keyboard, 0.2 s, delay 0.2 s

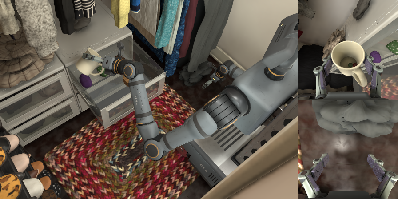R 471 1323 966, -19 97 18, 75 3 66, 106. L -203 866 745, -82 31 49, 50 79 35, 77. Camera 1378, 5 85 53, 100 -6 0

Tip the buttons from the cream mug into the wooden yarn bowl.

L> d18 f24 w9 k7 e3 l2 x30
